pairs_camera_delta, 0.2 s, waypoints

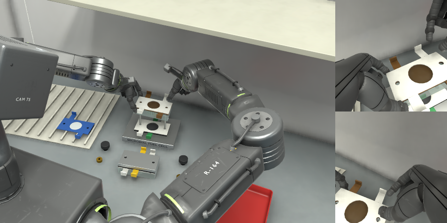R 10 -54 1072, -51 60 62, 28 -57 77, 13, tips 13 20 105, 13 55 106, 5 37 62, -8 33 56, -18 33 50. L -94 -26 1093, 33 79 52, -21 60 -77, 35, tips 14 -7 105, 13 -71 105, 5 -38 52, -9 -36 47, -18 -35 42. Base. Camera 1575, 4 -78 -62

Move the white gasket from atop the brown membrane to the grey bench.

R: position x=-3 y=-11 z=+12 rotation rx=+0.6 ry=-1.0 rz=+6.1 grip=-9 thumb thumb_x=+1 thumb_y=+9 thumb_z=-2 index index_x=+2 index_y=-11 index_z=-3 middle middle_x=+0 middle_y=+0 middle_z=+0 ring ring_x=+0 ring_y=+0 ring_z=-1 little little_x=+0 little_y=+0 little_z=+0 | L: position x=+0 y=-1 z=-2 rotation rx=+0.0 ry=+0.0 rz=-0.1 grip=-15 thumb thumb_x=+4 thumb_y=-39 thumb_z=-11 index index_x=+4 index_y=+40 index_z=-13 middle middle_x=+0 middle_y=+0 middle_z=+0 ring ring_x=+0 ring_y=+1 ring_z=+0 little little_x=+0 little_y=+0 little_z=+0 | base forward=+0 left=+0 turn_left=+0.0
